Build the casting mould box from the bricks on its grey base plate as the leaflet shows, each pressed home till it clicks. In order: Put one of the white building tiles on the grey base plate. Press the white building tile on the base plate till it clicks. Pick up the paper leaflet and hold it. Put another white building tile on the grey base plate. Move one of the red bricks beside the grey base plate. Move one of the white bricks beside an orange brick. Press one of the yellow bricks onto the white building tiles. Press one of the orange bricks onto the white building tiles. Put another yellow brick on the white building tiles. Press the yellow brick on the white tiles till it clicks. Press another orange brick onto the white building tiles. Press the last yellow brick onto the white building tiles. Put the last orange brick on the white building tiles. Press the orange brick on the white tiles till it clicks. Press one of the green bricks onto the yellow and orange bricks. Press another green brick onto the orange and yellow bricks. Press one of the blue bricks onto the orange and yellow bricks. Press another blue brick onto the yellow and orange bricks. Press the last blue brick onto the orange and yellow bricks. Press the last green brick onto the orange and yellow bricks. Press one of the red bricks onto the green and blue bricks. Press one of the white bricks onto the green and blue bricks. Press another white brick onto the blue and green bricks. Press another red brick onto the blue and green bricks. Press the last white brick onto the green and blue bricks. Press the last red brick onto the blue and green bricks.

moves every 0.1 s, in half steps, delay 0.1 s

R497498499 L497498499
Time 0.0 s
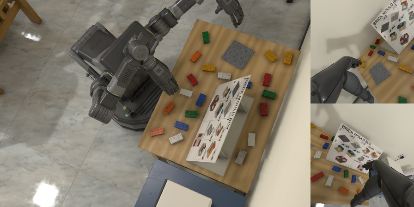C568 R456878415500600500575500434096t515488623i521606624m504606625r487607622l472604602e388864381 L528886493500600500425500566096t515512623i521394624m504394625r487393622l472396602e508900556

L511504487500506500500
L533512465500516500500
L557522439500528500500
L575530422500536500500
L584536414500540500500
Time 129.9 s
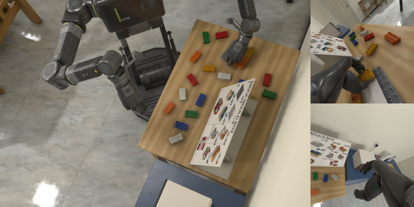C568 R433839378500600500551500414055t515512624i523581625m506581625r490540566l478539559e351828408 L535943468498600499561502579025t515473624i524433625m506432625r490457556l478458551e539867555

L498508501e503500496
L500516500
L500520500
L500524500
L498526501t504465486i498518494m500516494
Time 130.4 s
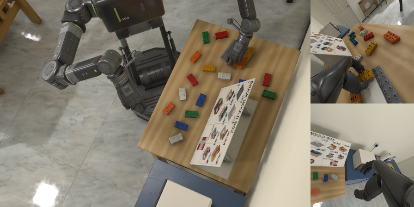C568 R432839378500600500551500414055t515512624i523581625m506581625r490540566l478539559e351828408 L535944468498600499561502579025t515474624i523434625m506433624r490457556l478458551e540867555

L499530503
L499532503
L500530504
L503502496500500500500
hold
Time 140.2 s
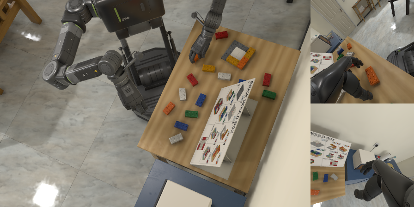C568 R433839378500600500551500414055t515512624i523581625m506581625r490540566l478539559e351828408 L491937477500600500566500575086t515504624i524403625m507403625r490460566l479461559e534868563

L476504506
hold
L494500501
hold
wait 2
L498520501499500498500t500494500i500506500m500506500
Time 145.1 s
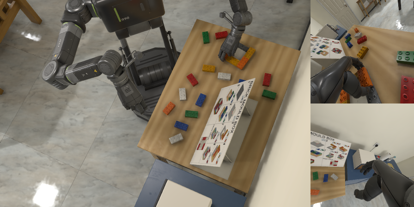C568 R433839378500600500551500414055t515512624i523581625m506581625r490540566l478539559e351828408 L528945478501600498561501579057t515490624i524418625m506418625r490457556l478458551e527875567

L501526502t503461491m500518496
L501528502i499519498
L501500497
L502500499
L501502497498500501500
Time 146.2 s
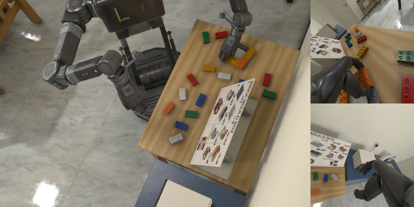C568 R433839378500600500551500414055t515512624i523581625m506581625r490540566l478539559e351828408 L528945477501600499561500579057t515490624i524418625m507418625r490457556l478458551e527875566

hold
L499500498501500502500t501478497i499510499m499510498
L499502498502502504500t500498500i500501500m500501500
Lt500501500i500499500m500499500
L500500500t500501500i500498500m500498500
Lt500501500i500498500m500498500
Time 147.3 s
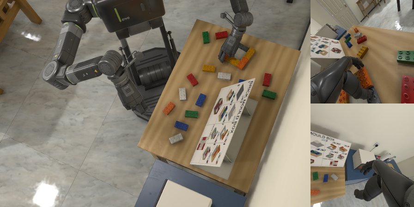C568 R433839378500600500551500414055t515512624i523581625m506581625r490540566l478539559e351828408 L528944477500600500562501579077t515500624i524408625m507407625r490459560l478460555e528874566

L463458472502480499500t500499500r500502504l500501504
L429468449502462499500
L402480434500452500500l500500502e482546482
L398492429498450501500r500500502e458582472
L417502440498456501500e446592470
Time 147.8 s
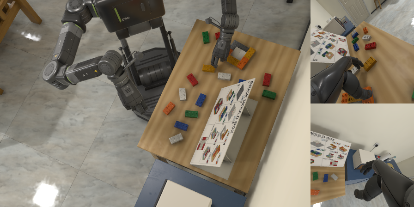C568 R433839378500600500551500414055t515512624i523581625m506581625r490540566l478539559e351828408 L511937465500600501535499594076t515499624i523408625m506408625r490461565l478461559e525882563

L444506457498468501500r500499501
L472506481500484500500
L490502494
hold
L500498500
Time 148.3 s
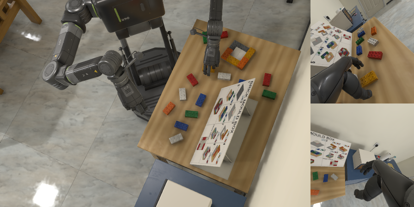C568 R433839378500600500551500414055t515512624i523581625m506581625r490540566l478539559e351828408 L504938459500600500521500598076t515499624i523408625m506408625r490460566l478461559e518891559

hold
L496510500t500492500i500506500m500506500
L489530501t500487500i500511500m500511500
L489538501t500487500i500512500m500512500
L494532501499500498500t500488500i500512500m500512500
L498520501t499490500i500512500m500512500
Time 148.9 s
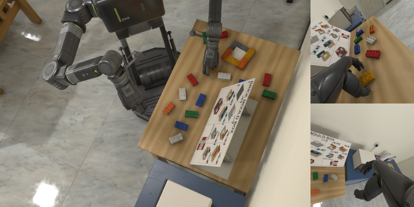C568 R433839378500600500551500414055t515512624i523581625m506581625r490540566l478539559e351828408 L503944459500600500521500598051t516486624i523420625m506420625r490460566l478461559e516893560

Lt499491500i500512500m500511500
Lt500491500i500512500m500511500
Lt500491500i500505500m500510500
Lt500501500i500501500m501500500
Lt501487497i499507498m500504498r500500499l500500499
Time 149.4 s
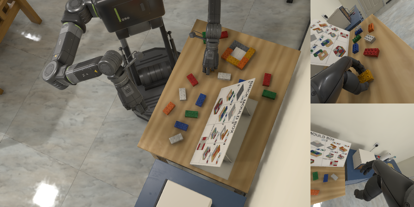C568 R433839378500600500551500414055t515512624i523581625m506581625r490540566l478539559e351828408 L503946459500600500521500598028t515477625i524433626m506434626r490460566l478461559e515894560

Lt503474491i498513495m500511494r500500497l501500497
L499498498t504465486i498518494m499516493
Lr500500497l501499497
Lt504466487i498520494m499517493r500500497
Li497520493l500500498
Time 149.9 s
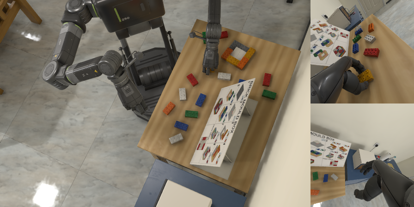C568 R433839378500600500551500414055t515512624i523581625m506581625r490540566l478539559e351828408 L503946459500600500521500598025t515474624i524434625m506433625r491460562l479460556e515894560

Lt504466486m499518493r500500497l500500498
hold
Lt504465486r499499497l500499498
hold
hold
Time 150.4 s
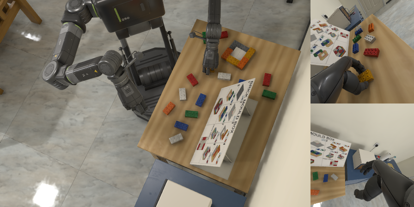C568 R433839378500600500551500414055t515512624i523581625m506581625r490540566l478539559e351828408 L503946459500600500521500598025t515475624i524435626m507434625r490459558l479459553e515894560

L498486501r500499499l500499499
L498468501
L506452508500512500500
L522448520500534500500r500499499
L537458533500560500500e598392498
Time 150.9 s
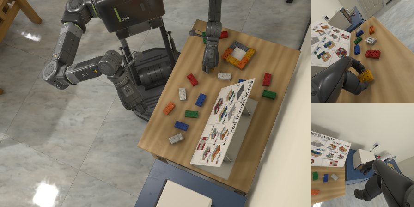C568 R433839378500600500551500414055t515512624i523581625m506581625r490540566l478539559e351828408 L504939461500600500527500596025t515475624i524435626m507434625r490458557l478458551e523886560

L549478542501578502500e593386488
L558490547501588502500e574404477
L560496546500592500500e552436471
L559496548500594500500
L558496551500596500500
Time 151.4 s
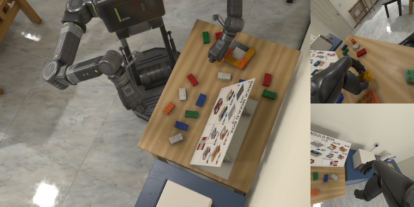C568 R433839378500600500551500414055t515512624i523581625m506581625r490540566l478539559e351829408 L517935472501600500583500555025t515475624i524435626m507434625r490458556l478458551e540866555

L559498553501596502500
L561500552501596502500
L561500552502596499500
L561500552502596499500
L552504548502586499500
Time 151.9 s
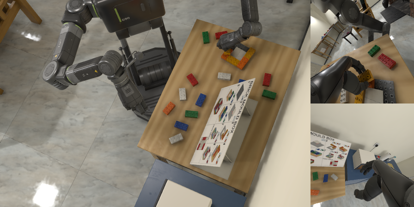C568 R433839378500600500551500414055t515512624i523581625m506581625r490540566l478539559e351829408 L532935485500600499597500474025t515475624i524435626m507434625r490458556l478458551e548857544

L539512536502564499500
L524514524502538499500
L508508512502516499500
hold
L498498501
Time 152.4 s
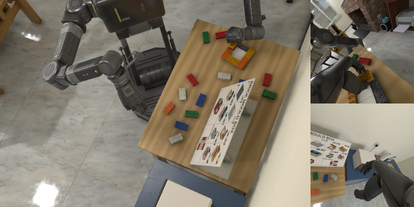C568 R433839378500600500551500414055t515512624i523581625m506581625r490540566l478539559e351829408 L539938491500600500579500439025t515475624i524435626m507434625r490458556l478458551e549858541

hold
hold
L499508503
L500516504500498500500
L499522503
L499522498
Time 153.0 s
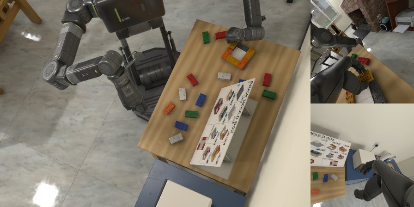C568 R433839378500600500551500414055t515512624i523581625m506581625r490540566l478539559e351829408 L539941492500600500580500440025t515475624i524435626m507434625r490458556l478458551e548860541

L498518496
L498512496
hold
hold
hold
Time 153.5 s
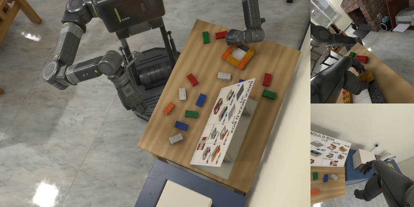C568 R433839378500600500551500414055t515512624i523581625m506581625r490540566l478539559e351829408 L539943491500600500580500440025t515475624i524435626m507434625r490458556l478458551e547864541

hold
L497498499
hold
L496502497
L497508499
L497514499
L497520499
L497524499
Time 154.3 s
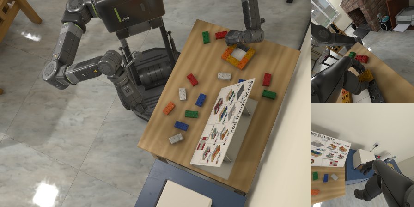C568 R433839378500600500551500414055t515512624i523581625m506581625r490540566l478539559e351828408 L539944491500600500580500439025t515475624i524435625m507434625r490458556l478458551e547865541

L496526497502500499500
L498526496504500498500
L496526497504500498500
L502500499498500501500
hold
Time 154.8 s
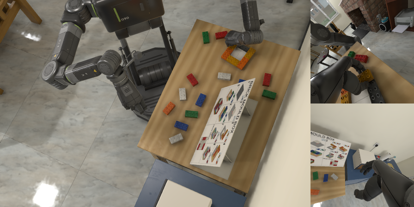C568 R432839378500600500551500414055t515512624i523581625m506581625r490540566l478539559e351829408 L539945491502600501579499439025t516475624i524435625m507434625r490458556l478458551e546866540

hold
hold
hold
L497500499
L498498501
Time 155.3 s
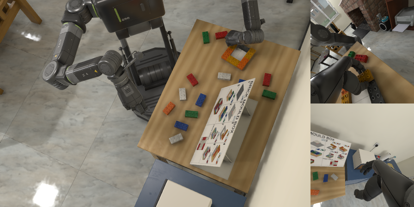C568 R433839378500600500551500414055t515512624i523581625m506581625r490540566l478539559e351828408 L540945491501600501579500439025t515475624i524435625m507434625r490458556l478458551e547865540

hold
L498498501
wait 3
Lt502481495i499510497m499509497
L498500501499502503500t501500500i500501500m500501500
Lt500501500i500499500m500499500
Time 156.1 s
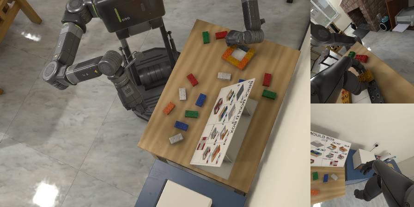C568 R433839378500600500551500414055t515512624i523581625m506581625r490540566l478539559e351829408 L539945491500600500579500439027t515476624i524434625m506434625r490458556l478458551e547865540

Lt500501500i500498500m500498500
L500498500t500501500i500498500m500498500
Lt500502500i500497500m500497500
Lt500507500i500492500m500492500r500500503l500502502
L497492499t500511500i500488500m500487500r500501504l501502503
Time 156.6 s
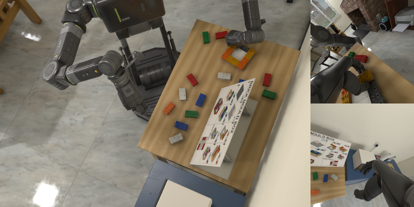C568 R433839378500600500551500414055t515512624i523581625m506581625r490540566l478539559e351829408 L540945491499600500579501439036t515480624i524429626m506428625r490458557l478459552e547865540

L496476500t500508500m500490500r500502507l501502504
L490460494500494500500l500501505
L464460469502466499500r500501504
L434468442502436499500l500500503
L413482424501416502500r500500502
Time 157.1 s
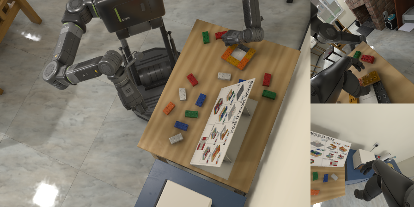C568 R433839378500600500551500414055t515512624i523581625m506581625r490540566l478539559e351829408 L533937485500600501591500458054t515488624i524419626m506419625r490460564l478461558e547863541

L407492416499408503500
L404498415499406503500
L404498415499406503500
L404498415498406501500
L404500415498406501500
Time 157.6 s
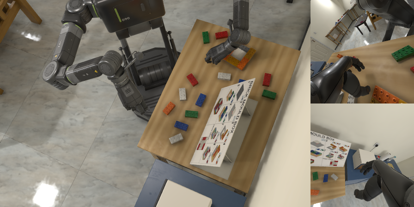C568 R433839378500600500551500414055t515512624i523581625m506581625r490540566l478539559e351829408 L510937463498600501593501537054t515488624i524419626m506419625r490460566l478461559e542874543

L404498415496406502500e453574497
L405498416495410503500e429602489
L406496418494412501500e399626478
L408496419496412500500e367636461
L410496418496412500500e336632445
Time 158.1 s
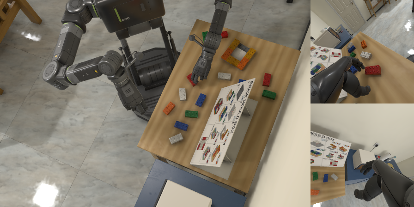C568 R433839378500600500551500414055t515512624i523581625m506581625r490540566l478539559e351829408 L487937442498600498540503592054t515488624i524419626m506419625r490460566l478461559e521900538

L408496415496410497500e307616429
L407498416498408496500e305584414
L401496414498406496500e336548393
L401496414498406496500e382518372
L402496411496406497500e403496352
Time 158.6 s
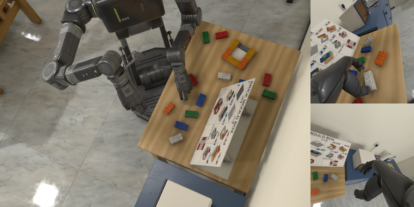C568 R432839378500600500551500414055t515512624i523581625m506581625r490540566l478539559e351828408 L464937420501600496461504592054t515488624i524419626m506419625r490460566l478461559e481919513

L418500425496420497500e422482367
L441504447498442496500e444476401
L465504471499466498500e467482441
L486502489497486499500
L498500501498496501500
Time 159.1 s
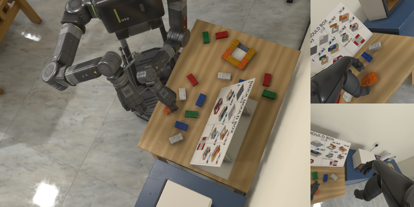C568 R432840377500600500551500414055t515512624i523581625m506581625r490540566l478539559e351828408 L451938407505600496424507565054t515488624i524419626m506419625r490460566l478461559e468915491

L502498504
hold
hold
hold
L504498503
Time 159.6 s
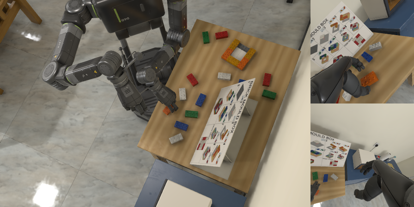C568 R433839377500600500551500414055t515512624i523581625m506581625r490540566l478539559e351828408 L451938407505600496424507565054t515488624i524419626m506419625r490460566l478461559e468915491

L505498504
hold
hold
hold
L501518502t500496500i500503500m500504500e514498497
L501538502t500491500i500509500m500509500e526498493
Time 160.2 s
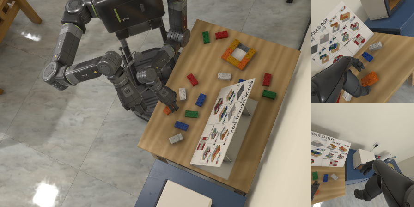C568 R433839377500600500551500414055t515512624i523581625m506581625r490540566l478539559e351828408 L451939407505600495424507565054t515488624i524419626m506419625r490460566l478461559e469915491

L501540502501500497500t500488500i500512500m500512500e528498492
L501528502t500489500i500513500m500512500e520498494
L501514502t500490500i500512500m500512500e515498494
L501504502i500503500m500506500e515498494
Lt501489497i498506498m500505498r500500499e509498495
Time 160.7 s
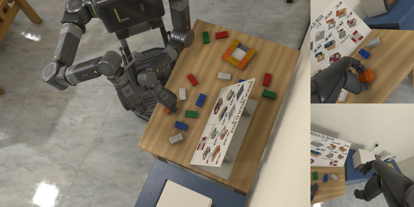C568 R433839377500600500551500414055t515512624i523581625m506581625r490540566l478539559e351828408 L451946407506600496424508565028t515476625i525434626m507433626r490460566l478461559e475914490

Lt502475491i497512495m499511494r500500497l501499498
Lt504465485i497519493m499516491
L501498502m499516492r500500497l501500497
Lt504465486i498520494m499518493r500500497l500500498
L501494502r500500497l500500498
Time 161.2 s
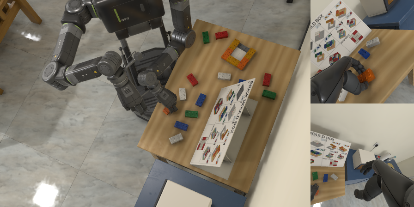C568 R433839377500600500551500414055t515512624i523581625m506581625r490540566l478539559e351828408 L451946407506600496424507565025t515474624i523434625m506434625r490460562l479460556e475914489

L501478502r500500497l500500498
L503460505498502501500
L521446518498510501500i497519493r500499497l500499498
L545446535500518500500
L574464556500530500500e595506552
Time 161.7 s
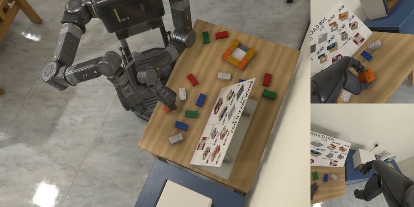C568 R432840377500600500551500414055t515512624i523581625m506581625r490540566l478539559e351828408 L453938409505600495427507568025t515475624i524435626m506434625r490460558l479460553e480915491

L592484569500538500500r499499499l500499498e625500579
L603496577500542500500e639484599
L601498578501544502500e641464607
L600500579501544502500r500498499e644440612
L599498577500544500500e644412612
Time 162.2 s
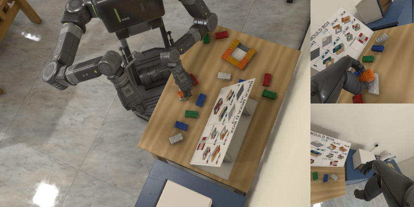C568 R433839378500600500551500414055t515512624i523581625m506581625r490540566l478539559e351829408 L477935428503600494455507589025t515475624i523435626m506434625r490458556l478458551e514908517

L600498575500542500500e640380610
L600498575500542500500e633346600
L600498575500542500500e622314583
L597498574500540500500
L588496565500536500500
